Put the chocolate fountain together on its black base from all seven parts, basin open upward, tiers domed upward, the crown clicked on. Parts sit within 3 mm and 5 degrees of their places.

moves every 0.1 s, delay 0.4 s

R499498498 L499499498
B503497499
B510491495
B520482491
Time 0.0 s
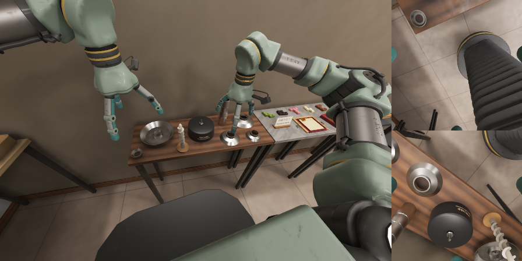C546 R541587353500600500405500470142t500418647i571541647m429541647e602543323 L453562325500600500595500530142t500582647i571459647m429459647e397515283

B530473487
R504503506 B538466484
B543461481
B545458479
B545458479
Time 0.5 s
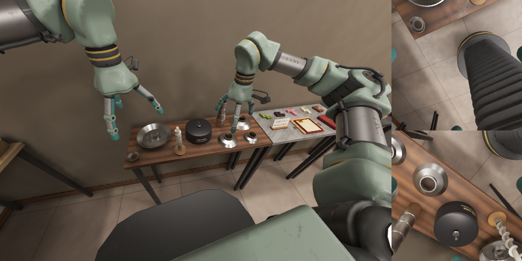C546 R541586355500600500405500470142t500418647i571541647m429541647e602543325 L453562326500600501595499530142t500582647i571459647m429459647e398516284

B543461481
B538465483
B532471486
B524479489
B514488493
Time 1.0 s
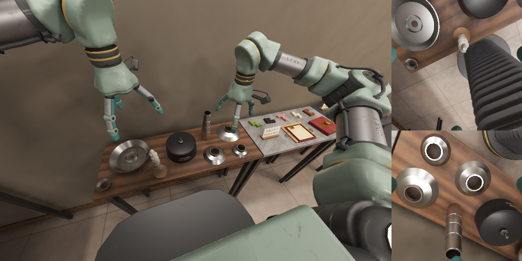C546 R541588353500600499405500470142t500418647i571541647m429541647e600543320 L453563324500600500595500530142t500582647i571459647m429459647e395515278

hold
hold
hold
hold
hold
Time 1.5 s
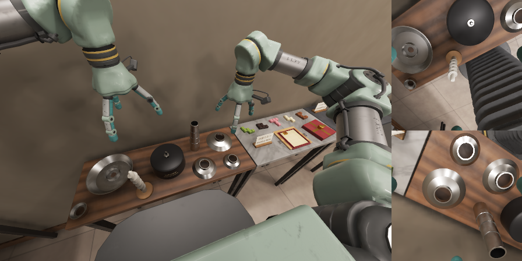C546 R540588352500600499405499470142t500418647i571541647m429541647e601543321 L453563323500600500595501530142t500582647i571459647m429459647e395515280

hold
hold
hold
hold
hold
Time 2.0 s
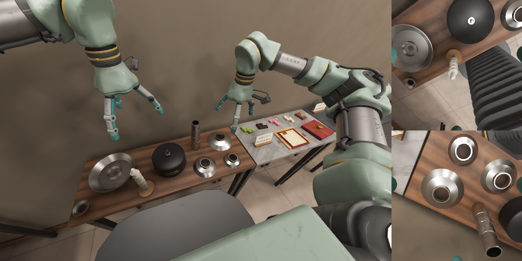C546 R541587354500600500405500470142t500418647i571541647m429541647e602543324 L453562325500600500595500530142t500582647i571459647m429459647e398515283

hold
hold
R499496500500496500500t500502500i498499500m502499500 L495505496500496500500t500497500i498501500m502501500
R498493499500492500500t500511500i491495500m509495500 L490512492500492500500t500489500i490506500m510506500
R496489500500485500500t500512500i490494500m510494500 L482522486500485500500t500488500i490506500m510506500
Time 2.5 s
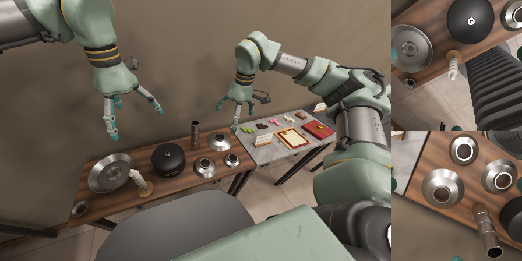C546 R541587353500600500405500470142t500418647i571541647m429541647e602543324 L453562324500600500595500530142t500582647i571459647m429459647e397515283

R493488501500480500500t500510500i491495500m509495500 L476529482500480500500t500490500i490506500m510506500
R489489503500477500500t500507499i491495499m509495499 L472535480500477500500t500493500i491505500m509505500
R487491505501476500500t500506500i491495500m509495500 L471537480500476500500t500494500i490506500m510505500
R486494506501475500500t500505500i491495500m509495500 L471537479500475500500t500495500i490505500m510505500
R486496506500475500500t500506500i490494500m510494500 L471537479500475500500t500494500i490505500m509506500
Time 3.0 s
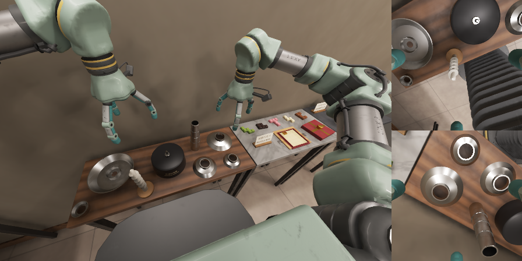C546 R540585354500600500408499460126t500429647i562536647m438536647e602542323 L450567322500600500592500540126t500571647i562465647m438465647e394518282

R485497506500475500500t500507500i490494500m510494500 L472537479500475500500t500493500i490506500m510506500
R485498507500475500500t500508500i491495500m509495500 L471538479500475500500t500492500i492505500m508505500
R485500507500475500500t500508500i496498500m504498500 L471538482500475500500t500492500i496503500m504502500
R485500507501475500500t500508500i497498500m503498500 L470538487500475500500t500492500i498502500m503502500
R485501507501475500500t500508500 L469538496500475500500t500501500i499501500m501501500
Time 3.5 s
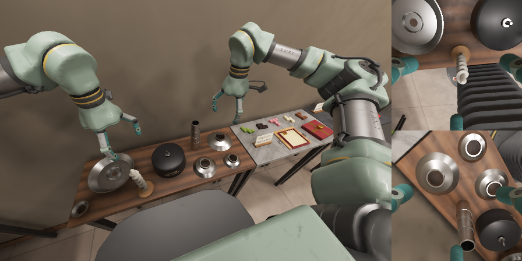C546 R535583356500600500428499431100t500438647i548528647m452528647e598538326 L438583314500600500572500569099t500562647i548472647m452472647e382530275

R485501506501475500500i486492498m514492498 L469539504500475500500t500494499i485508497m515508497
R485502507500475500500t500502500i499500500m501500500 L469538510500476500500t500497500i499500500m501500500
R486502507500476500500t500501500 L469538513500475500500
R486503507500476500500 L470538514500475501500t500498500
R486503506500476500500 L470538514500475501500
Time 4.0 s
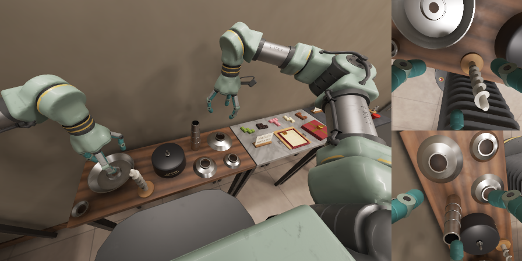C546 R529583360500600500457500410081t500450647i542524647m458524647e592536329 L426599310500600500543500590083t500553647i542476647m458476647e372543266

R486503506500475500500 L471539513500475501500
R486504506500475500500i501500500m499500500 L471539513501475500500
R487505506500475500500 L472540512501476500500
R488505505500476500500 L475539511501477500500
R491506504501480500500 L481534508500480501500
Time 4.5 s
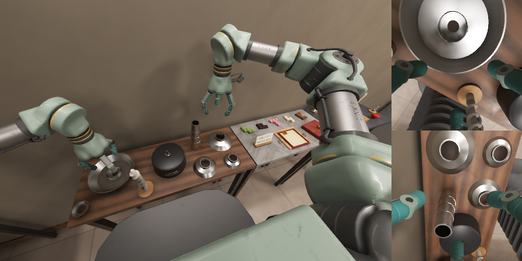C546 R523585363500600500491500400079t500452647i541524647m459524647e586535331 L413615316500600499509501600078t500548647i541476647m460476647e368554262

R494505503501485501500 L487527505500484501500
R497503501500491501500 L494516502
hold
R500499499500498500500
hold
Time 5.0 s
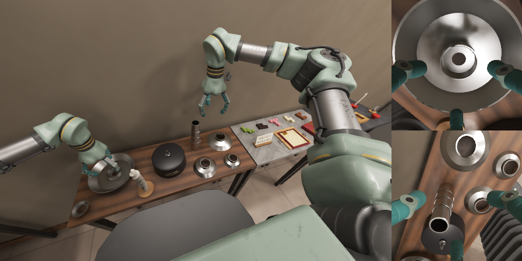C546 R518587366501600500524500403079t500452647i541524647m459524647e581534333 L403631321500600500476501597079t500548647i541476647m459476647e368564259

hold
hold
hold
R501499498
R501498497 L501498499
hold
